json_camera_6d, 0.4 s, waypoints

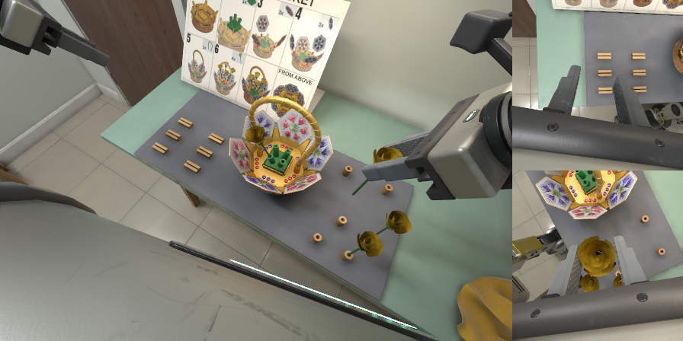R 167 -12 299, -30 15 94, 74 -59 33, 38. L -286 -208 402, 40 5 92, 72 60 -35, 40. Base. Head 19 60. Camera 503, 0 -50 -87
{"right": {"position": [0.167, -0.012, 0.299], "rotation": [-0.605, -0.793, -0.069, 0.737, -0.591, 0.329], "gripper": 0.038}, "left": {"position": [-0.286, -0.208, 0.402], "rotation": [0.568, -0.798, -0.204, 0.720, 0.601, -0.347], "gripper": 0.040}, "base": [0.000, 0.000, 0.000], "head": [0.329, 1.051]}

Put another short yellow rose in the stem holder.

{"right": {"position": [0.073, -0.087, 0.270], "rotation": [-0.358, -0.926, -0.118, 0.904, -0.375, 0.205], "gripper": 0.028}, "left": {"position": [-0.286, -0.208, 0.402], "rotation": [0.567, -0.798, -0.204, 0.720, 0.601, -0.347], "gripper": 0.040}, "base": [0.000, 0.000, 0.000], "head": [0.330, 1.049]}
